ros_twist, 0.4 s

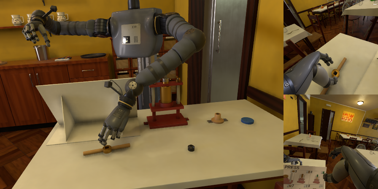R 526 -248 435, 21 54 -81, 93 15 34, 59, tips 15 10 124, 24 84 125, 6 84 125, -10 40 66, -22 39 60. L 627 114 68, -2 -40 -92, -100 -6 5, 46, tips 15 -16 124, 24 -77 125, 6 -77 125, -10 -40 66, -22 -40 59. Camera 1173 524 465, -86 -39 -33, -39 92 -6

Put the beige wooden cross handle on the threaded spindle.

right_twist: {linear: {x: 0.000, y: 0.000, z: 0.000}, angular: {x: 0.00, y: 0.00, z: 0.00}}
right_gripper: {position: 0.059}
right_thumb: {thumb_x: 0.000, thumb_y: 0.000, thumb_z: 0.000}
right_index: {index_x: 0.000, index_y: 0.000, index_z: 0.000}
right_middle: {middle_x: 0.000, middle_y: 0.000, middle_z: 0.000}
right_ring: {ring_x: 0.000, ring_y: 0.000, ring_z: 0.000}
right_little: {little_x: 0.000, little_y: 0.000, little_z: 0.000}
left_twist: {linear: {x: 0.000, y: 0.000, z: -0.010}, angular: {x: 0.00, y: 0.00, z: 0.00}}
left_gripper: {position: 0.046}
left_thumb: {thumb_x: 0.000, thumb_y: 0.000, thumb_z: 0.000}
left_index: {index_x: 0.000, index_y: 0.000, index_z: 0.000}
left_middle: {middle_x: 0.000, middle_y: 0.000, middle_z: 0.000}
left_ring: {ring_x: 0.000, ring_y: 0.000, ring_z: 0.000}
left_little: {little_x: 0.000, little_y: 0.000, little_z: 0.000}
